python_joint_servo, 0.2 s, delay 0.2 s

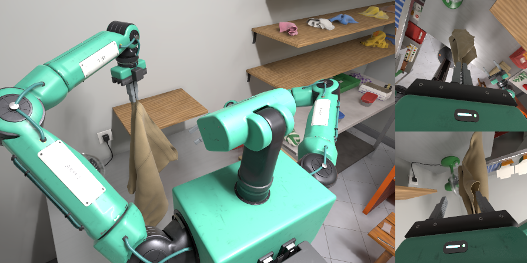R joints 110 54 -123 112 -23 26 -72, 569 -120 1272, 15 85 -50, -98 18 2, 71. L joints 138 27 -109 86 -49 98 -95, 549 123 1546, 0 1 -100, 50 -86 0, 3. Torso joints 863. Base. Camera -207 284 1974, 70 -38 -61, -47 -88 1
right.servo_j([1.928, 0.942, -2.153, 1.947, -0.403, 0.458, -1.259])
right.gripper.move(0.071)
left.servo_j([2.405, 0.467, -1.901, 1.500, -0.859, 1.715, -1.655])
left.gripper.move(0.003)
torso.move(0.863)
base.move(0.000, 0.000, 0.000)

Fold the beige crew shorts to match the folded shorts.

left.servo_j([2.405, 0.466, -1.900, 1.499, -0.858, 1.717, -1.656])
left.gripper.move(0.001)
